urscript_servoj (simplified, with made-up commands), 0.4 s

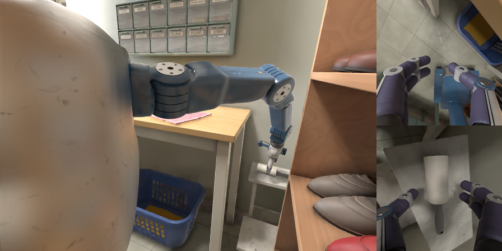R joints 117 76 56 -21 -27 -14, 399 -777 563, 32 -18 -93, 64 -69 35, 74, tips 0 -47 146, 12 45 147, -12 45 146. L joints 125 0 66 0 -58 90, 657 226 746, 0 0 -100, 0 -100 0, 31, tips 0 25 146, 12 -23 147, -12 -23 147. Torso joints 513. Camera -317 -176 1019, 93 -22 -29, -22 -98 2
right: servoj([2.0481, 1.3285, 0.9769, -0.3654, -0.4710, -0.2513])
right: rq_move(104)
right: set_thumb([0.000, -0.047, 0.146])
right: set_index([0.012, 0.045, 0.147])
right: set_middle([-0.012, 0.045, 0.146])
left: servoj([2.1740, 0.0012, 1.1505, -0.0004, -1.0083, 1.5692])
left: rq_move(193)
left: set_thumb([0.000, 0.025, 0.146])
left: set_index([0.012, -0.023, 0.147])
left: set_middle([-0.012, -0.023, 0.147])
set_torso([0.513])

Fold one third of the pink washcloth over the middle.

right: servoj([2.0673, 1.3408, 0.9844, -0.4050, -0.4720, -0.2313])
left: rq_move(192)
left: set_index([0.012, -0.024, 0.147])
left: set_middle([-0.012, -0.024, 0.147])
